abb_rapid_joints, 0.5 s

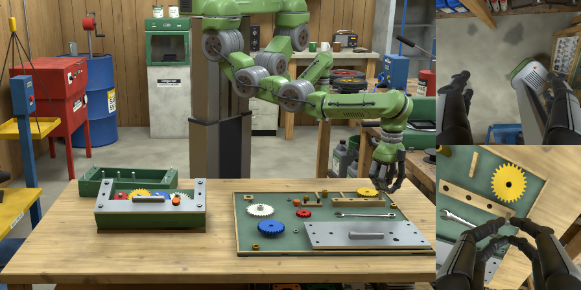R joints -9 45 24 29 138 121 78, 672 -103 934, 0 0 -100, 35 94 0, 5, tips 19 -11 146, 18 9 145, -18 5 143, -18 -6 143. L joints 92 -54 83 86 66 -155 105, 71 468 943, 0 0 -100, 66 -76 0, 126, tips 18 74 147, 18 -74 147, -18 -74 147, -18 74 147. Torso joints 737. Base. Camera 1239 -1391 1498, -67 68 -31, 71 70 0
T_ROB_R: MoveAbsJ [-9.0,45.5,23.7,29.0,138.4,121.2,77.6], vmax, fine, tool0;
T_ROB_R: g_MoveTo 4.5;
T_ROB_R: Set_thumb [18.7,-11.4,145.7];
T_ROB_R: Set_index [18.4,9.1,145.3];
T_ROB_R: Set_middle [-18.4,5.5,143.4];
T_ROB_R: Set_ring [-18.4,-5.8,143.2];
T_ROB_L: MoveAbsJ [92.3,-53.6,83.4,85.8,66.4,-155.4,105.0], vmax, fine, tool0;
T_ROB_L: g_MoveTo 126.1;
T_ROB_L: Set_thumb [18.4,74.0,146.6];
T_ROB_L: Set_index [18.4,-74.1,146.5];
T_ROB_L: Set_middle [-18.4,-74.1,146.5];
T_ROB_L: Set_ring [-18.4,74.1,146.5];
Set_torso [737.0];
Set_base [0.0,0.0,0.0];

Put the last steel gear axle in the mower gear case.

T_ROB_R: MoveAbsJ [-9.1,45.6,28.0,28.2,135.0,126.8,74.3], vmax, fine, tool0;
T_ROB_R: g_MoveTo 0.0;
T_ROB_R: Set_thumb [18.7,0.6,139.7];
T_ROB_R: Set_index [18.4,-7.4,137.7];
T_ROB_R: Set_middle [-18.4,-7.2,137.5];
T_ROB_R: Set_ring [-18.4,7.0,137.3];
Set_base [-0.1,-0.1,0.0];
